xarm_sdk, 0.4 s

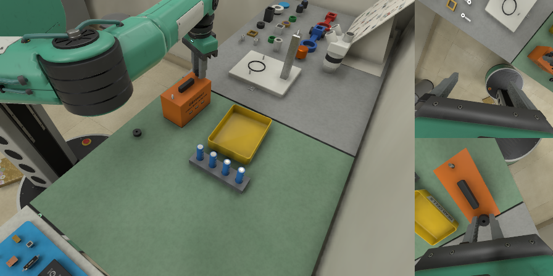R 551 125 116, 0 -1 -100, -71 70 0, 24. L 479 403 304, 0 0 -100, 0 -100 0, 110. Camera 686 -494 582, -10 62 -78, 98 19 3
right.set_servo_cartesian([551.2, 125.2, 115.6, -179.8, -0.5, -134.7])
right.set_gripper_position(186)
left.set_servo_cartesian([479.0, 403.4, 304.4, 179.8, 0.1, 0.0])
left.set_gripper_position(850)

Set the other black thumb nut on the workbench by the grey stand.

right.set_servo_cartesian([551.8, 123.3, 128.1, -179.8, -0.5, -135.4])
right.set_gripper_position(109)
left.set_servo_cartesian([478.8, 403.5, 304.5, 179.8, 0.1, 0.0])
